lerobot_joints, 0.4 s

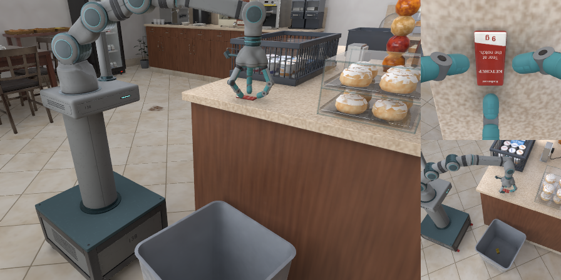R joints -30 50 8 44 0 78 -34, 689 309 926, 0 0 -100, 44 90 0, 57, tips 0 -38 168, 33 19 168, -33 19 168. Camera 1242 -632 1237, -56 71 -42, 79 62 -1
{"j1.pos": -30.0, "j2.pos": 50.5, "j3.pos": 7.9, "j4.pos": 44.0, "j5.pos": 0.1, "j6.pos": 77.8, "j7.pos": -33.9, "grip.pos": 31, "thumb_x.pos": 0.0, "thumb_y.pos": -38.1, "thumb_z.pos": 168.1, "index_x.pos": 32.9, "index_y.pos": 19.1, "index_z.pos": 167.9, "middle_x.pos": -33.1, "middle_y.pos": 19.1, "middle_z.pos": 168.1}

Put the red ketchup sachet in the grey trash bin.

{"j1.pos": -30.0, "j2.pos": 51.0, "j3.pos": 8.7, "j4.pos": 44.4, "j5.pos": 0.0, "j6.pos": 76.0, "j7.pos": -33.4, "grip.pos": 27, "thumb_x.pos": 0.0, "thumb_y.pos": -34.7, "thumb_z.pos": 166.4, "index_x.pos": 28.5, "index_y.pos": 16.9, "index_z.pos": 165.2, "middle_x.pos": -28.6, "middle_y.pos": 16.8, "middle_z.pos": 165.5}
